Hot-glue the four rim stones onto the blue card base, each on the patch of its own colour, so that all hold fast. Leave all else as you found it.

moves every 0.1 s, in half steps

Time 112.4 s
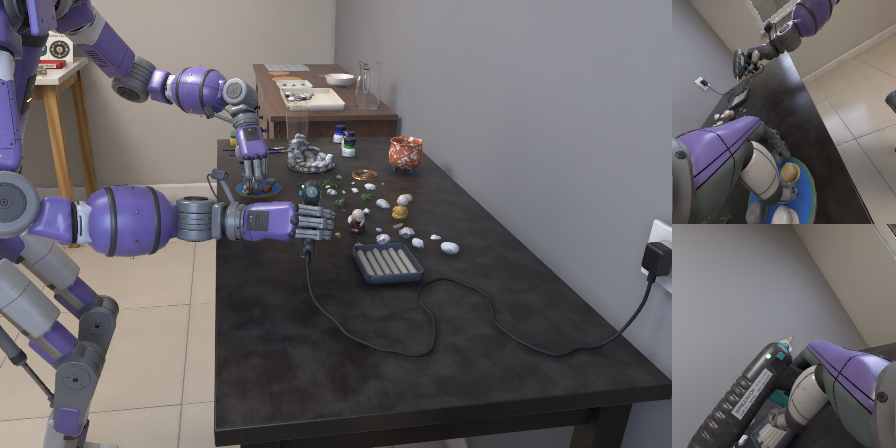C523 R500598490585526546553465423025t515518624i521561625m505555624r488560621e381581455 L454618589500600500461500592033t515477624i523429625m507429625r490460565e378566635

Lr500500501
hold
hold
L500474500
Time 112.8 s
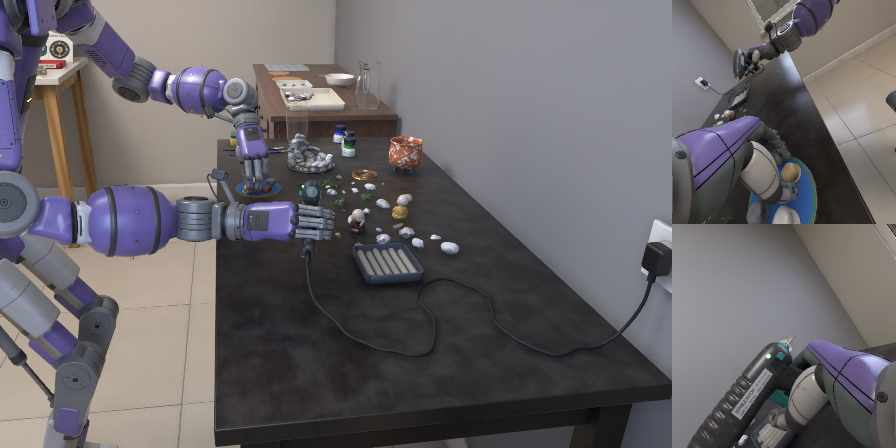C523 R500598490585526546553465423025t515518624i521561625m505555624r488560621e381581455 L455618589500600500461500592033t515477624i523429625m507429625r490460566e378566634

L496448503
L486428511
L470424521
L452428537
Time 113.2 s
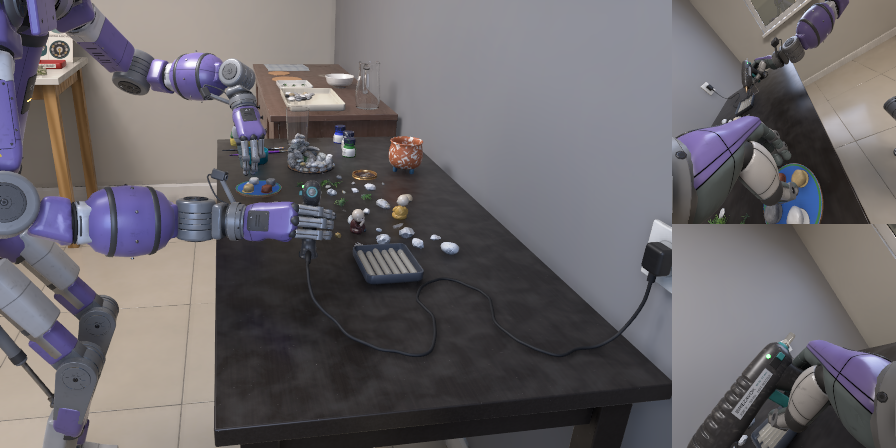C523 R500598490585526546553465423025t515518624i521561625m505555624r488560621e381581455 L452605591501600500461500592033t515477624i523429625m507429625r490460566e376561640

L435438549
L425442556
L429448553499500502500
L442456544
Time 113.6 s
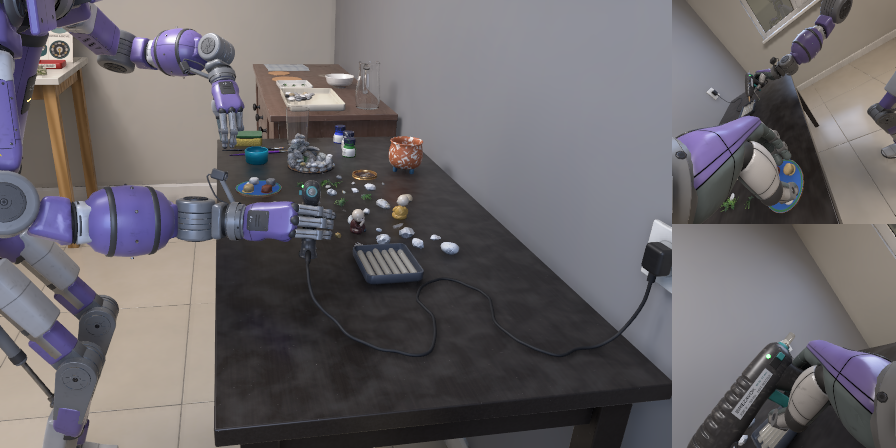C523 R500598490585526546553465423025t515518624i521561625m505555624r488560621e381581455 L438593601501600500460500592033t515477624i523429625m507429625r490460566e363549651

L456468532
L477484516
L492494507
hold
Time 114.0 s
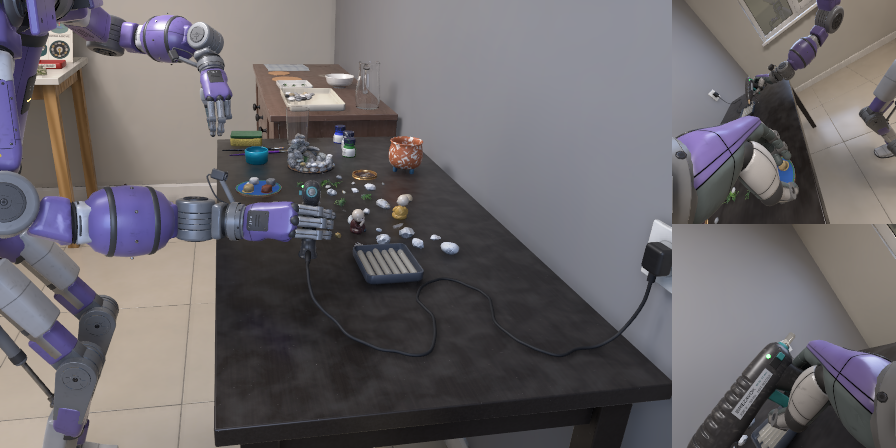C523 R500598490585526546553465423025t515518624i521561625m505555624r488560621e381581455 L432588605500600500460500592033t515477624i523429625m507429625r490460566e357541655

hold
R500500500 L500502500
R498514499499500502500e484526525 L498514499e502512501
R498534499e472554551 L498534499501500503500e502530501
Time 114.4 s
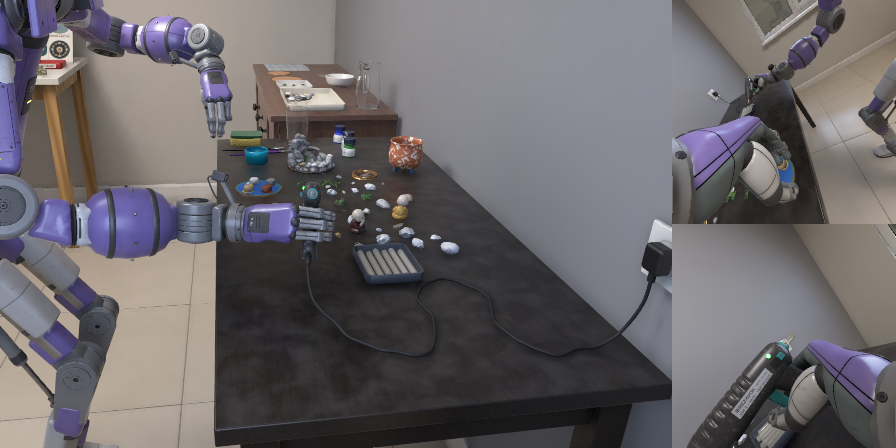C523 R500600490585527546553465423025t515518624i521561625m505555624r488560621e380583457 L432591605500600500461500592033t515477624i523429625m507429625r490460566e357542655

R496550500e469570561 L498546499e502544501
R500544500e477566558 L500544500500500500500e501546503
R500538500e483562551 L502540501e498542504
R503520499e488548545 L502524501499500497500e500530504
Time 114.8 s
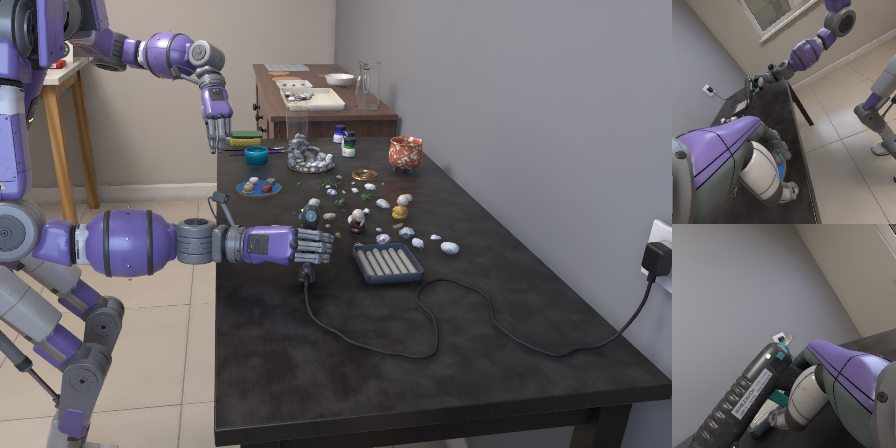C523 R499610490585527546553465423025t515518624i521561625m505555624r488560621e375597469 L432600606499600500460500592033t515477624i523429625m507429625r490460566e357551656

R503502499501500498500e493526534
R502496501
Rt501510498 L502500501
hold
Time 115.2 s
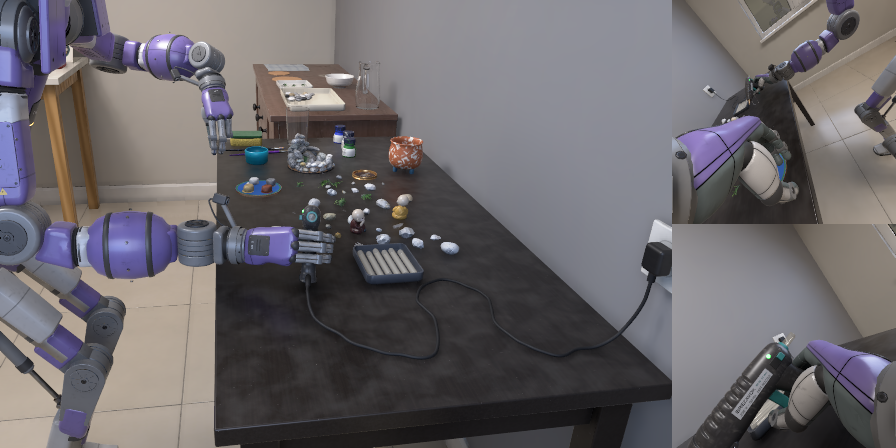C523 R500609490585526546553464423025t515518624i521561625m505555624r488560621e374600473 L432600606500600500460500592033t515477624i523429625m507429625r490460566e357553656

hold
hold
R500506500502500501500t502512499i500494499m500499499
R500514500t502514498i500493498e504496486
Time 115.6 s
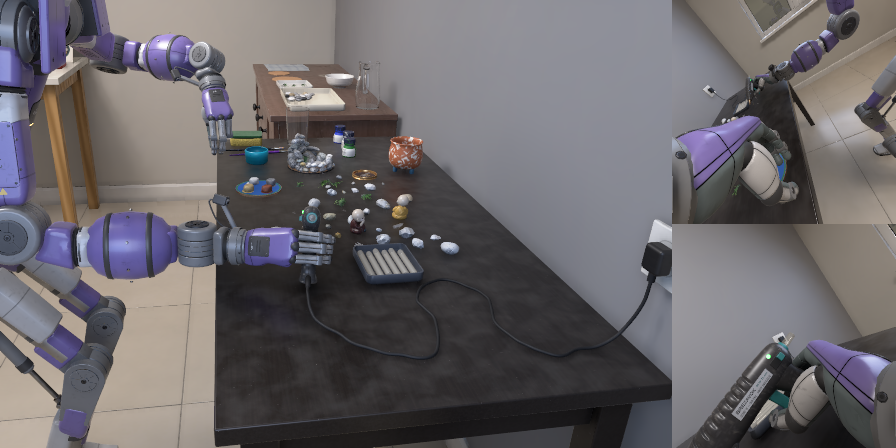C523 R500610490585526546553465423024t515519624i521561625m505555624r488560621e374600473 L432600606500600500460500592033t515477624i523429625m507429625r490460566e357553656

R499516502
R498516499502500501500r500498499
Ri500496499
R500506500t502510499i500497499
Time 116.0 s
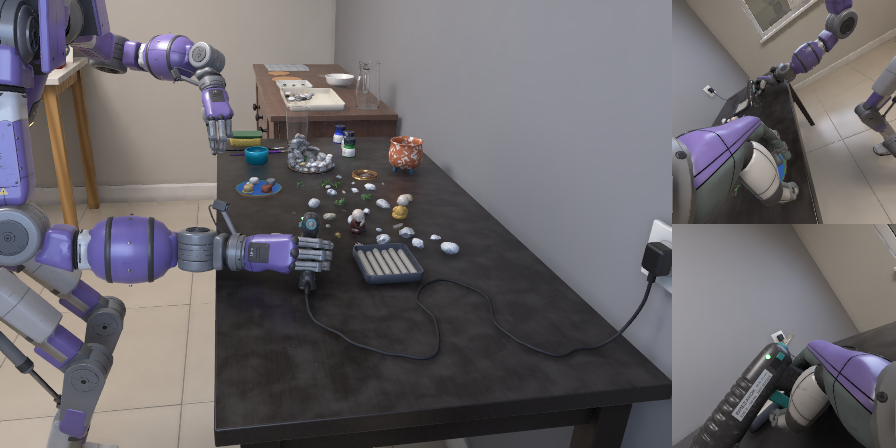C523 R500613490585526546553466422022t514520623i521559624m505554624r488559620e375599471 L432600606500600500460500592033t515477624i523429625m507429625r490460566e357553656

Rt501503500i500499500r500500501
R500500500t500499500i500501500m500501500r500501501
Rt500499500i500501500m500502500r500502500
Rt500501500i500501500m500503500r500502500
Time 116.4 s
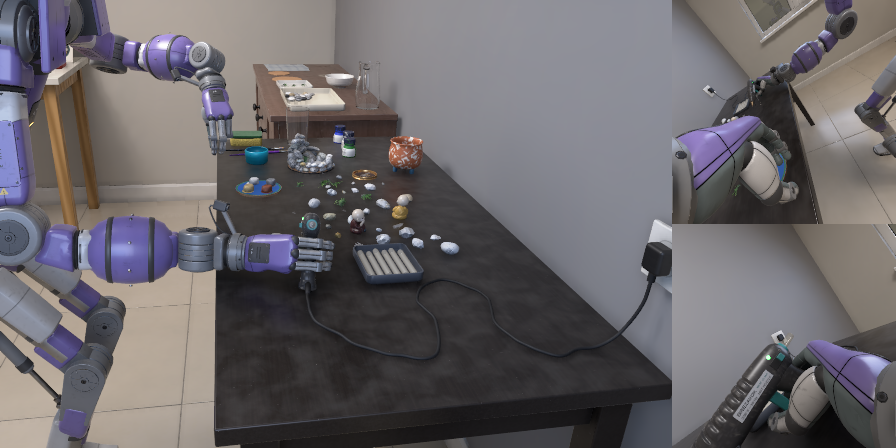C523 R500613490585526546553466422029t514514624i521561625m505555624r488562621e375599471 L432600606500600500460500592033t515477624i523429625m507429625r490460566e357553656

Rt501501500i500502500m500503500r500503500
Rt501498500i500508500m500508501r500506500
Rt501492500i500519500m500517501r500513500
Rt501484500i500522501m500522502r500518501
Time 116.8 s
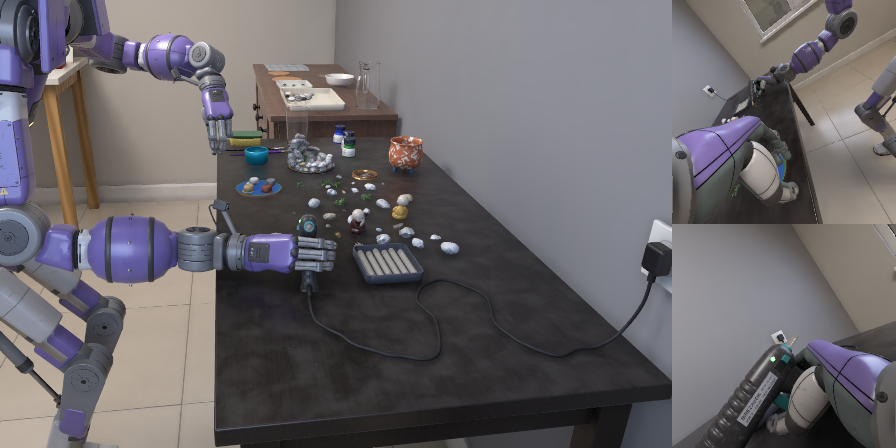C523 R500613490585526546553466422047t514510624i521574625m505568625r488572621e375599471 L432600606500600500460500592033t515477624i523429625m507429625r490460566e357553656

Rt501482500i500521501m500523501r500521501
Rt501486500i500516500m500518501r500517501
Rt500494501m500515500r500513500
Rt500500501r500507499
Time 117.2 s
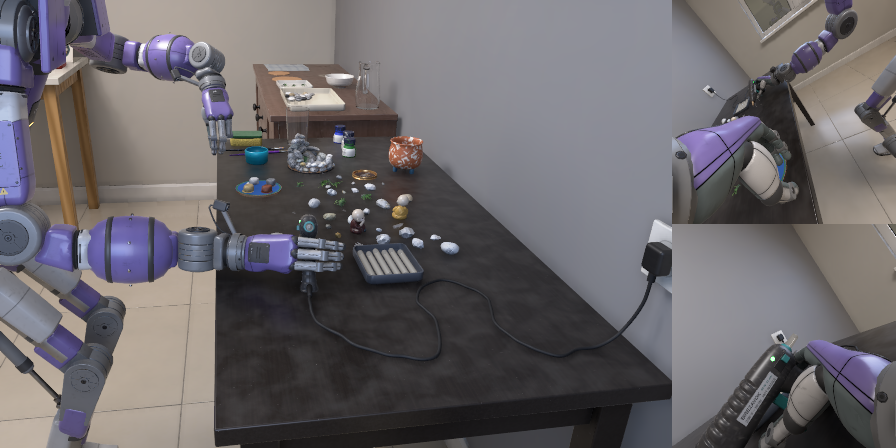C523 R500613490585526546553466422085t515493624i522594625m505592626r488593622e375599471 L432600606500600500460500592033t515477624i523429625m507429625r490460566e357553656

Rt500504500
Rt500505500
Rt500504499
hold
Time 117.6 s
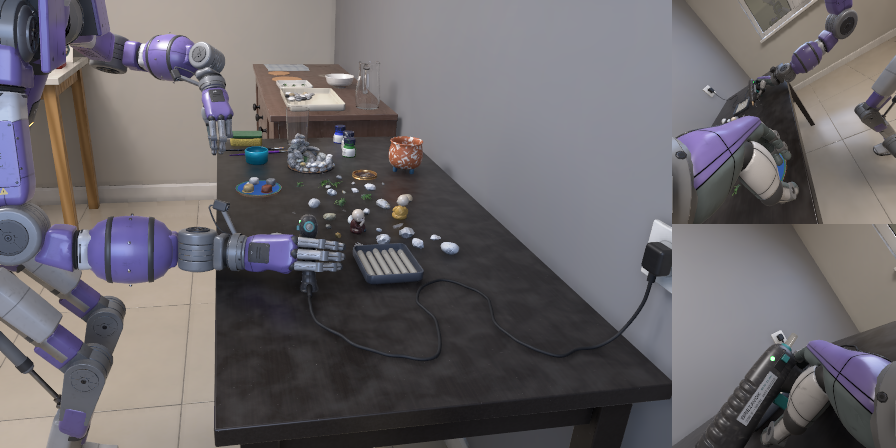C523 R500613490585526546553466422081t515499624i522594625m504594626r488595621e375599471 L432600606500600500460500592033t515477624i523429625m507429625r490460566e357553656

Rt500501500
hold
hold
R485496489
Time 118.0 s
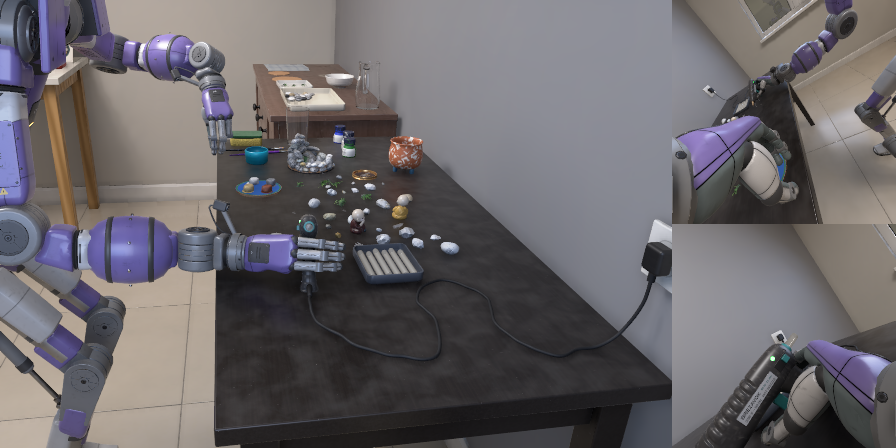C523 R500613490585526546553466422080t515499624i522594625m504594626r488595621e375599471 L432600606500600500460500592033t515477624i523429625m507429625r490460566e357553656

R471490478
R461488471
R460486468
R459486470
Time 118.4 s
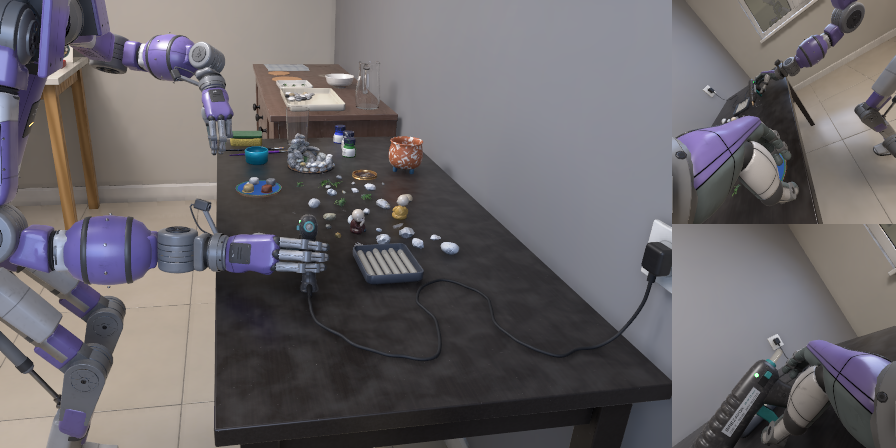C523 R491610484585526546553466422080t515499625i522594625m504594626r488595621e367598467 L432600606500600500460500592033t515477624i523429625m507429625r490460566e357553656

R456484471
R450476479
R443468484
R436462490
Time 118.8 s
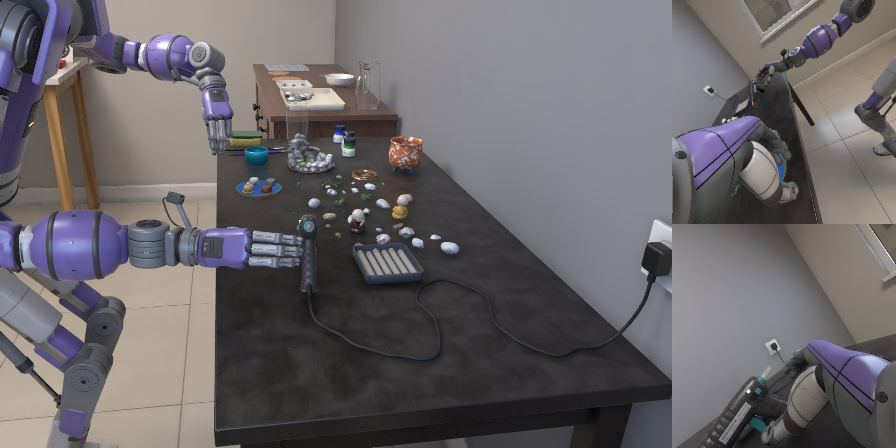C523 R482606480585526546553466422080t515499625i522594625m504594626r488595621e356595463 L432600606500600500460500592033t515477624i523429625m507429625r490460566e357553656

R433458493
R442462497
R459472498e456484504
R478486499e474494512
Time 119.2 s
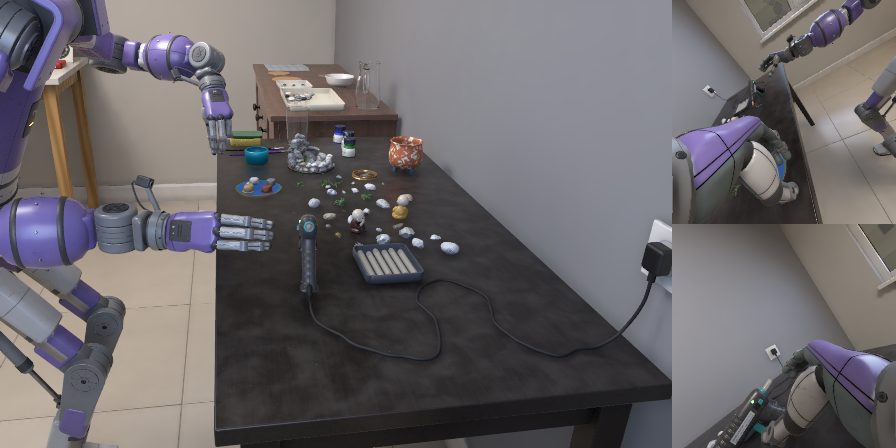C523 R469598478585526546553466422080t515499625i522594625m505594626r488595621e344590460 L432600606500600500460500592033t515477624i523429625m507429625r490460566e357553656

R494496499e489500508
Re498502504
hold
hold
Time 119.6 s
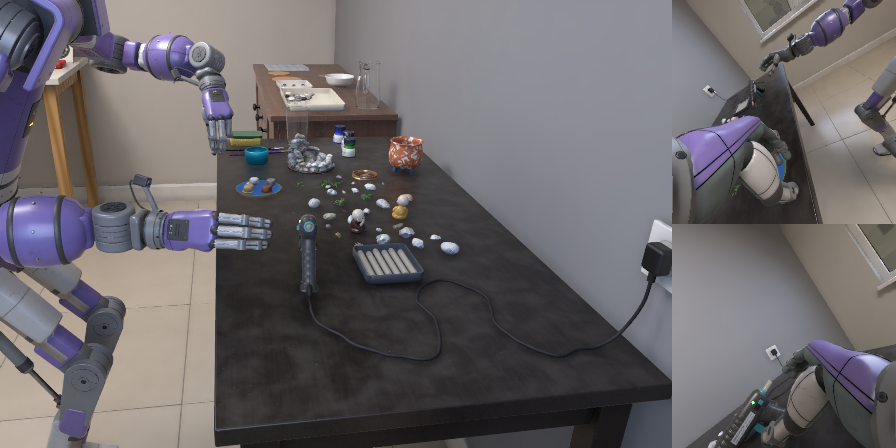C523 R469598479585526546553466422080t515499625i522594625m504594626r488595621e343590461 L432600606500600500460500592033t515477624i523429625m507429625r490460566e357553656

R500500500
hold
hold
hold
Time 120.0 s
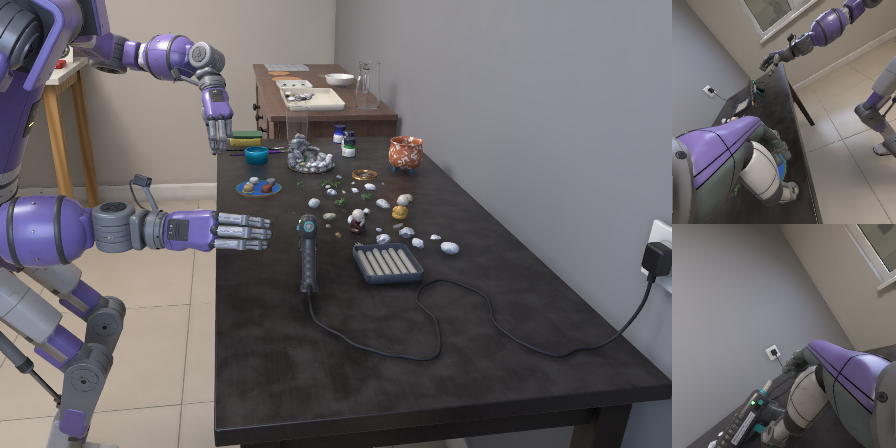C523 R469598479585526546553466422080t515499625i522594625m505594626r488595621e343590462 L432600606500600500460500592033t515477624i523429625m507429625r490460566e357553656

hold
hold
hold
hold
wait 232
done
